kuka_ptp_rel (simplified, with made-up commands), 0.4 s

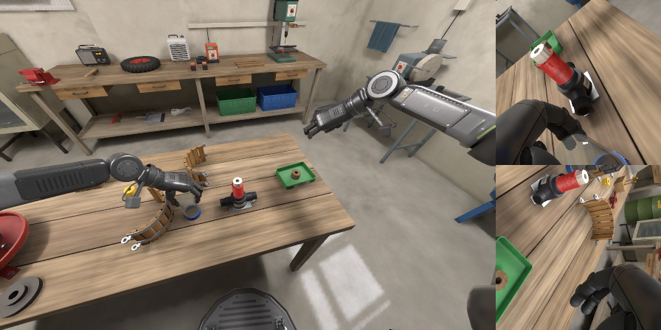R joints 103 57 -95 79 -62 60 88, 592 -306 238, 54 -8 -84, -9 98 -15, 50, tips 15 14 124, 24 79 125, 6 79 125, -10 40 66, -22 39 60. L joints 100 57 -115 108 111 -38 -40, 430 178 87, 0 0 -100, -26 97 0, 48, tips 15 -15 124, 24 -78 125, 6 -78 125, -10 -41 64, -21 -39 58. Torso joints 275. Base. Head -4 42. Camera 103 -7 587, 70 -6 -71, -8 -100 0

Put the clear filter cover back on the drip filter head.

R: PTP_REL {A1 0.02, A2 0.05, A3 0.00, A4 0.06, A5 -0.01, A6 0.00, A7 0.02}
R: GRIP(50.4)
L: PTP_REL {A1 12.07, A2 1.33, A3 -3.94, A4 9.28, A5 -17.02, A6 1.13, A7 37.15}
L: GRIP(32.2)
L: SET_thumb({thumb_x 0.1, thumb_y -3.3, thumb_z -1.2})
L: SET_index({index_x -0.1, index_y 4.3, index_z -1.3})
L: SET_middle({middle_x 0.8, middle_y 4.4, middle_z -1.5})
L: SET_ring({ring_x 0.0, ring_y -0.1, ring_z -1.6})
L: SET_little({little_x -0.3, little_y -0.2, little_z -3.0})
